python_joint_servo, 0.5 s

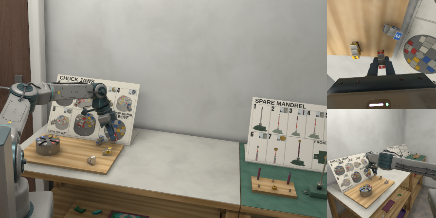R joints -5 80 -76 63 60 68 47, 646 -353 72, -6 -34 -94, 98 -18 0, 18. Torso joints 549. Camera -964 -232 799, 92 -20 -34, -18 -98 7
arm.servo_j([-0.079, 1.394, -1.331, 1.108, 1.048, 1.191, 0.825])
arm.gripper.move(0.018)
torso.move(0.549)

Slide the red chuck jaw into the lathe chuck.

arm.servo_j([-0.203, 1.240, -1.262, 1.363, 1.062, 1.022, 0.333])
arm.gripper.move(0.000)
